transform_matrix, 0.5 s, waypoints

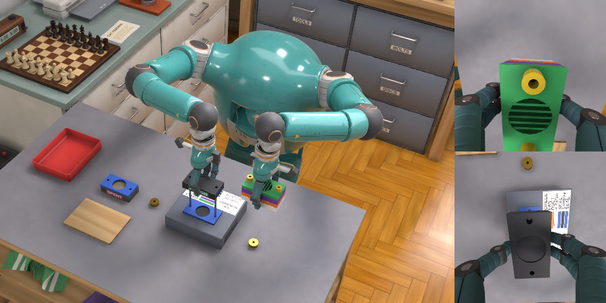R 553 -32 170, 0 0 -100, -99 14 0, 48, tips 0 -32 145, 12 33 146, -12 33 147. L 566 138 199, 0 1 -100, 99 -14 0, 48, tips 0 33 145, 12 -33 146, -12 -33 146. Base. Camera 1637 357 1366, -70 -21 -68, -32 95 3
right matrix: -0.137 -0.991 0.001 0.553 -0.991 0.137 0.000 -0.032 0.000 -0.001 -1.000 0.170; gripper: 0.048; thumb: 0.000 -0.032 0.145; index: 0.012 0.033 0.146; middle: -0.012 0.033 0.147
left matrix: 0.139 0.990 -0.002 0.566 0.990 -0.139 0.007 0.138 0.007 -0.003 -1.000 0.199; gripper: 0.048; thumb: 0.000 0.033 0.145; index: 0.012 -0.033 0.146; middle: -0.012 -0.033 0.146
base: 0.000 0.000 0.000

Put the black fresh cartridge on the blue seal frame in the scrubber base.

right matrix: -0.135 -0.991 0.000 0.554 -0.991 0.135 0.001 -0.033 -0.001 0.000 -1.000 0.138; gripper: 0.034; thumb: 0.000 -0.011 0.139; index: 0.012 0.016 0.142; middle: -0.012 0.016 0.143
left gripper: 0.033; thumb: 0.000 0.009 0.139; index: 0.012 -0.015 0.142; middle: -0.012 -0.012 0.141
